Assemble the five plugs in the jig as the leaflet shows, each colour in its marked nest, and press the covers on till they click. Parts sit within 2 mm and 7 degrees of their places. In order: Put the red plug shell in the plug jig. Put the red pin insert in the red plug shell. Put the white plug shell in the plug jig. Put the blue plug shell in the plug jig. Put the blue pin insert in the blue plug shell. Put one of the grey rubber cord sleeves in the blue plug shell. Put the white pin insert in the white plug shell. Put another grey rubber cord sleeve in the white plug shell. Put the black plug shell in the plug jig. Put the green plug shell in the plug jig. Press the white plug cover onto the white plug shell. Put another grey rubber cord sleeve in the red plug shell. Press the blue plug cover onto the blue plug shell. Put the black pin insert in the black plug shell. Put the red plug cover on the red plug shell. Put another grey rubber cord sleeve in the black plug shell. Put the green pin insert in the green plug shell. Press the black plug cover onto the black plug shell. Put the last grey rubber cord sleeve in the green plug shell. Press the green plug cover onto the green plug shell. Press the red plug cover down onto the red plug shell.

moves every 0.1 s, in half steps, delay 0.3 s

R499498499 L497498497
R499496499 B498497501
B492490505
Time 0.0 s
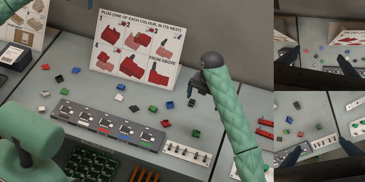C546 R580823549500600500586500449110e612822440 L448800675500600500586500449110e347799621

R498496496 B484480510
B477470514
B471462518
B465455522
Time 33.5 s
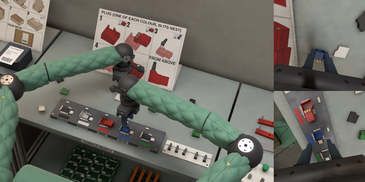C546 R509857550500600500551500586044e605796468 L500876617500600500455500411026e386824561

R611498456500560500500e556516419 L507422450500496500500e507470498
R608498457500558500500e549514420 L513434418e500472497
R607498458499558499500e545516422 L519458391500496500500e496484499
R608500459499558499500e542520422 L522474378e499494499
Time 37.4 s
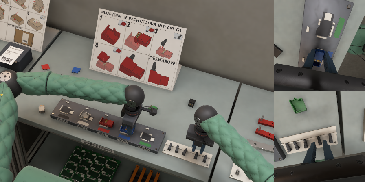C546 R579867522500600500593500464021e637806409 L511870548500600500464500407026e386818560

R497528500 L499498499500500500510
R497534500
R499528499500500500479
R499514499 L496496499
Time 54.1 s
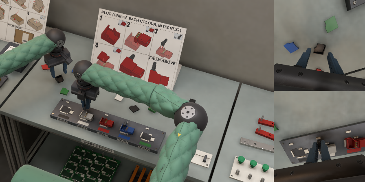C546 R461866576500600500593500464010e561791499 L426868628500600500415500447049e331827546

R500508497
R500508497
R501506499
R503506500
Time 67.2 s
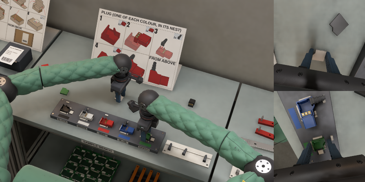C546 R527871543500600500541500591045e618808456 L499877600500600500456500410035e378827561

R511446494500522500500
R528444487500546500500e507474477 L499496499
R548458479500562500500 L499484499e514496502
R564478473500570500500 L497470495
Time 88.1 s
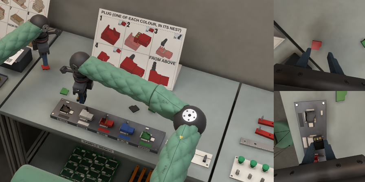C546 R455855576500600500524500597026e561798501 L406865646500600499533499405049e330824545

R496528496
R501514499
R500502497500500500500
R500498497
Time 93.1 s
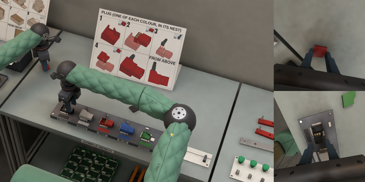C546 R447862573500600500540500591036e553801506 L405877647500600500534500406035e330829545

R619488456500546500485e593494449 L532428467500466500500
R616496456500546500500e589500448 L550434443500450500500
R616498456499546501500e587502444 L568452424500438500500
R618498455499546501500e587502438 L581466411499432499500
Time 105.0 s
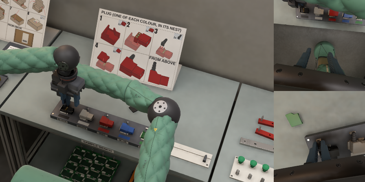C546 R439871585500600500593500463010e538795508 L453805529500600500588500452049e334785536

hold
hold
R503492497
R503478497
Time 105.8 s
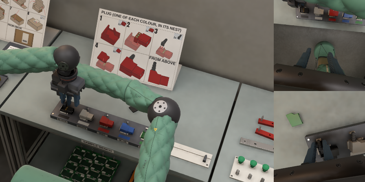C546 R439869585500600500593500463019e538795508 L453805529500600500588500452049e334785536

R606456455e593478462
R616476450e601490458
R620488449e605500454
R619494450e602504451
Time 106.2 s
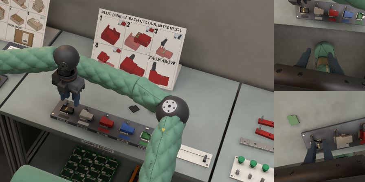C546 R448856581500600500593500463019e548788503 L453805529500600500588500452049e334785536

R617498449e599508449
R619498447e597512444
R619500447e594514439
R619500447e591516436
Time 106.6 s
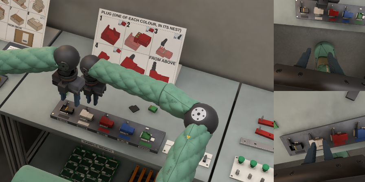C546 R472853570500600500593500463019e570785491 L453805529500600500588500452049e334786536

R620498449e591518431 L504496501500502500491
R619498447500498500500e585518428 L519498509500506500500
R620500449e582518423 L535504521500512500500
R620498449 L556522533500524500500
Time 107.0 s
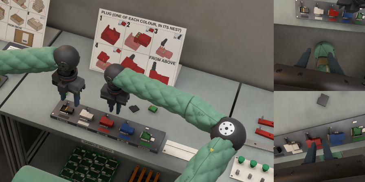C546 R496854559500600500593500463019e591785476 L453805529500600500588500452049e333786536

R620498449 L572540545500538500500
R620500449e569526416 L586554554500546500500
R616500450e560524417 L587556556501550499500e581536547
R619498447e560528411 L589560557501552499500e585540546
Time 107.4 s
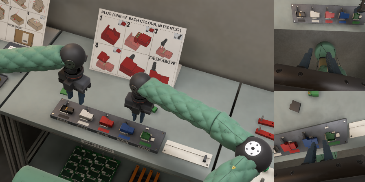C546 R521854548500600501593500464019e609788458 L459807533500600500583500444040e339787540

R617498446e556532413 L590558555503552500500e590542543
R617498446e550534413 L591558557503552500500e592544541
R617502449e543536415 L590556558501552499500e593544537
R617508449e540538415 L590558561501554499500e593546531
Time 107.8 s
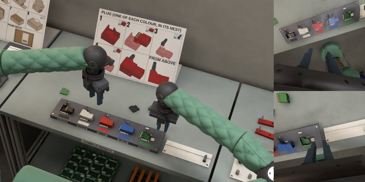C546 R546854538500600500593501464019e624793438 L478819545500600499558499419040e356793549

R610518451e535540421 L590556561501552499500e594544527
R601530456e530542430 L590554561501552499500e596544524
R584542462e521540446 L590554561501552499500e598544520
R550546477 L587556561501552499500e599546515
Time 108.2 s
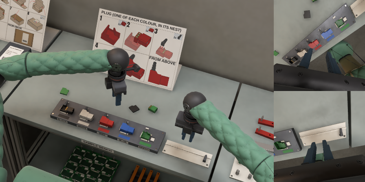C546 R570856526499600500593501464019e633800417 L497831557499600499524500403040e374801555

R521538489 L587556561501552499500e598540510
R501520496 L583560560501552499500
L578566553503552497500
L562572542503548497500
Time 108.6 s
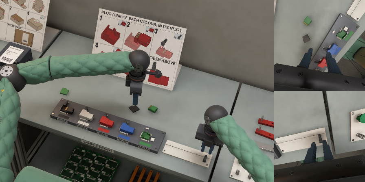C546 R588864519499600500593501464019e638808402 L517844569499600499486499401040e393809559

L546574530501540499500
L524558518501524499500e540536500
L509542508501512499500
L501518501
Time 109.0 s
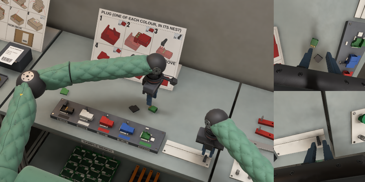C546 R589867518500600500593500464019e639809402 L534858580500600499451499413040e410818559

R499496499 L497504497501502499500
hold
hold
hold
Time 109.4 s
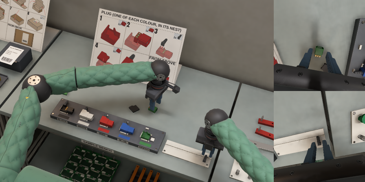C546 R589867518500600500593500464019e639809402 L538868583500600499441499419040e413822560

hold
R494496500
R492496501 L493496502
hold
hold
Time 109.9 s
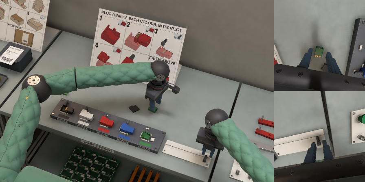C546 R589867518500600500593500464019e639809402 L538868583500600500441500419040e413823560

hold
L499514499
L499528499
R497498500 L497534500
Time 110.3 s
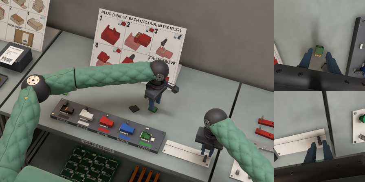C546 R588867518500600500593500464019e639808402 L537868583500600500441500419040e412823560

L497528500500500500474
L499516499
hold
hold
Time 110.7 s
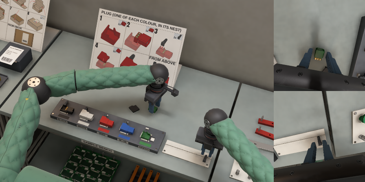C546 R588867519500600500593500464019e639808402 L537874583500600500441500419040e412826560

L496494499
L496482499
L497466492500498500500e515486498
L497448468500494500500e508476497
L496438438500488500500e505474497
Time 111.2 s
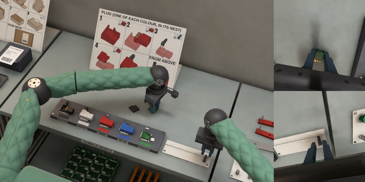C546 R588867518500600500593500464019e639809402 L537876583500600500441500419026e412827560

L495438412500484500500e500476497
L494446396500482500500e500478497
L492458386500480500500e500482497
L490476382499480501500e504492498
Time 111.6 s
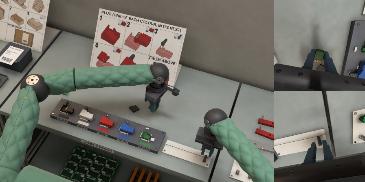C546 R588867518500600500593500464019e639809402 L537867577500600500445500417026e411821560

L490496390497482500500e506500500
L493516403497486500500
L493528432499490499500
L495532461
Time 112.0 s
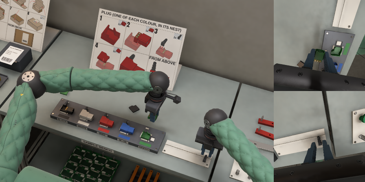C546 R588867518500600500593500464019e639809402 L535859555500600501457501410026e409816559

L496522483
L498514493
hold
L497500497
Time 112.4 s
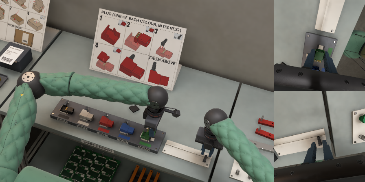C546 R588867519500600500593500464019e639808403 L534864540500600500464500407026e409818560

hold
hold
hold
L499502499
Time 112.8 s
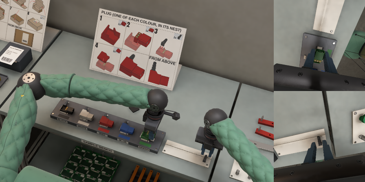C546 R588867519500600500593500464019e639808403 L534866539500600500464500407026e409819560

L499506499
L499508499
L499508499
L499508499
L496508499
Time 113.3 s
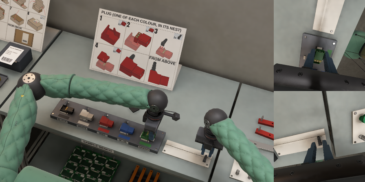C546 R588867518500600500593500464019e639808403 L534867539500600500464500407026e409820560

L496506499
L496506499
L496504499
hold
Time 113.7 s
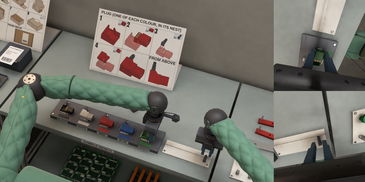C546 R588867519500600500593500464019e639808403 L534869539500600500464500407026e409821560

hold
L497498500
hold
hold
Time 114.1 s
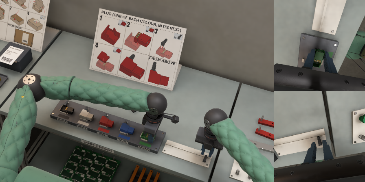C546 R588867518500600500593500464019e639808403 L533871539501600500464500407026e408822560

L496498499500500500514
L496498499500500500510
hold
L499496499
L499494499
L499480499
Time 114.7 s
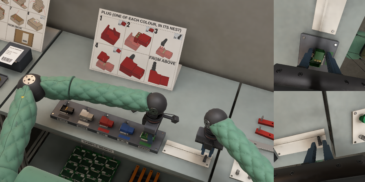C546 R588867519500600500593500464019e639808403 L533871539500600500464500407040e408822560

L497464500500498500500
L492446512500486500500e503476497
L485438529500474500500e493468496
L471452563500458500500e477478499
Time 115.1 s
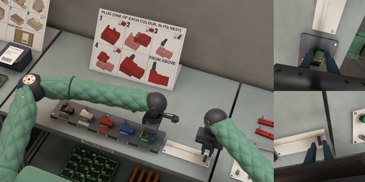C546 R588867519500600500593500464019e639808403 L533869539500600500464500407036e408821560

L460480593500448500500e466500502
L454500609500444500500e463506502
L452506612500442500513
L453506611500442500500
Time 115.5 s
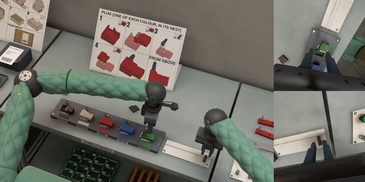C546 R588867518500600500593500464019e639808403 L531859546500600500481500402036e405815560

L455508605501444501500
L462520589501448501500
L468532573503456500500
L480538544501470499500e497522503
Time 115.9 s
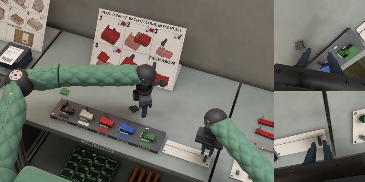C546 R588867519500600500593500464019e639809402 L522860570500600499523499403049e396816560

L490534520501482499500
L497518503500492500500
hold
hold
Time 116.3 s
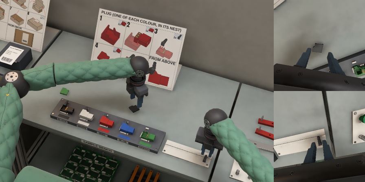C546 R588867519500600500593500464019e639809402 L516867586500600500552500414049e392819561

hold
L497514500
L497530500
L499536499
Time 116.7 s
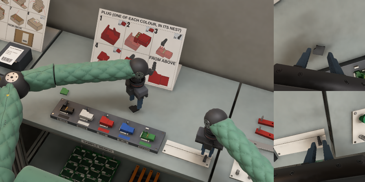C546 R588867518500600500593500464019e639809402 L516869586500600500555500416049e391820561

L499528499501500499474
L497514497
L497504497
hold
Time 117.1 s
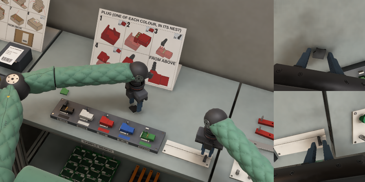C546 R588867519500600500593500464019e639809402 L516875586500600500555500416049e391823561

L499494499
L497480500
L496462499500502500500e511488499
L481440497500510500500e500472497
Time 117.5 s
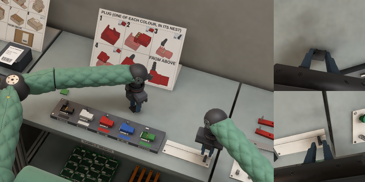C546 R588867518500600500593500464019e639809402 L516877586500600500555500416035e391824561

L461424492500522500500
L426428488500532500500
L397446484500538500500
L381466483500538500500e403502486
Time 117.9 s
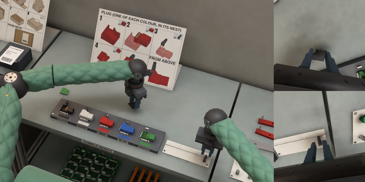C546 R588867519500600500593500464019e639808402 L514868586500600500551500414035e390820561

L377476482499540501500e397504481
L378482481499540501500e402510478
L380484482499540501500e399512472
L374482482499540501500e396512467
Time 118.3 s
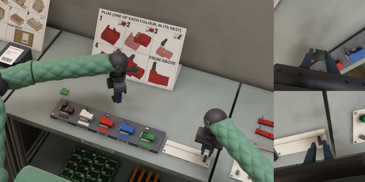C546 R588867519500600500593500464019e639808402 L492858583501600501526501403035e371817558

L377482482499538501500e401514464
L376484481499540501500e401514458
L378494481499540501500e402518454
L394514484500536500500e414524456
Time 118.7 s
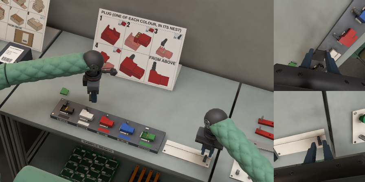C546 R588867518500600500593500464019e639809402 L470855581500600501500501400035e348818552

L418538487500530500500
L450548493499522501500
L477544496499514501500
L496528499
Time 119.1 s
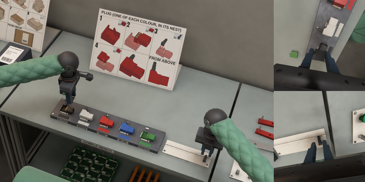C546 R588867518500600500593500464019e639809402 L444856577500600501470501404035e326821542

L500516497
hold
hold
hold
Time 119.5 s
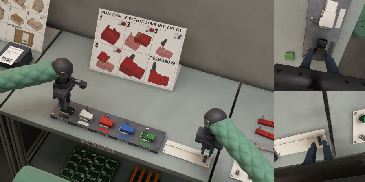C546 R588867519500600500593500464019e639809402 L439864577500600500462500407035e320825539

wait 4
L501498499
hold
hold
hold
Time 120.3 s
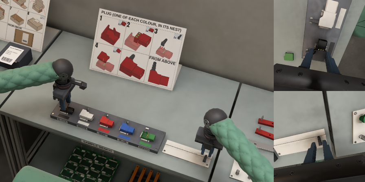C546 R588867519500600500593500464019e639809402 L439865577500600500462500407035e320826539

L497502497
L496508496
L497510497
L499508499
L499506499
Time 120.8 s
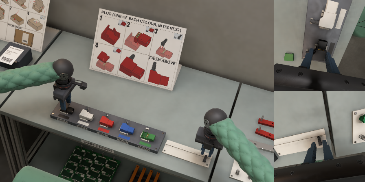C546 R588867519500600500593500464019e639809402 L440865577500600500462500407035e320826539

L499506499
L499506499
L500506500
L500508500
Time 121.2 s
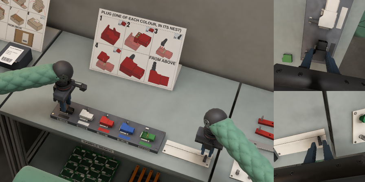C546 R588867519500600500593500464019e639809402 L439867577500600500462500407035e320827539

L499512499
L499512499
hold
hold
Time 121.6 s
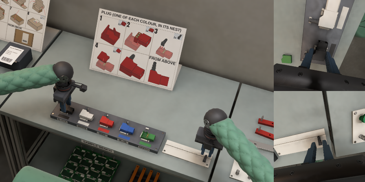C546 R588867518500600500593500464019e639809402 L440868577500600500462500407035e320827539

hold
R499512499 L499506499500500500514
R500528500 L499500499500500500509
R500532500
R499526499500498500480 L499498499
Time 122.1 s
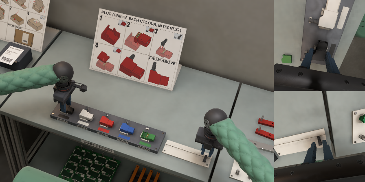C546 R588867518500600500593500464019e639809403 L440868577500600500462500407035e320828539

R497512497 L498494496
hold
R499498499
L499496499
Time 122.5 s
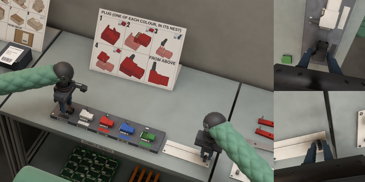C546 R588874519500600500593500464019e639811403 L440869577499600500462500407044e320828539

L500482500e510494506
L499466504e509484505
L495452527500498500500
R500494497 L489448557500496500500
